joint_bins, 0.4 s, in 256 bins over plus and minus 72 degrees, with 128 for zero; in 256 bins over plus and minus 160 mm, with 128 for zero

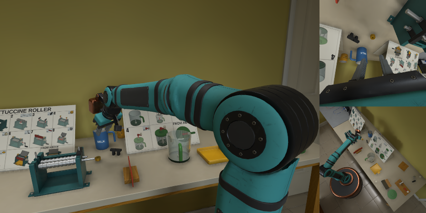R joints -6 -12 109 7 44 -18, 669 79 174, 62 15 -77, -32 95 -7, 38. Base. Camera -181 274 472, 84 -49 -23, -51 -86 -3

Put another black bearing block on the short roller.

144 138 125 158 140 74 87 128 128 128
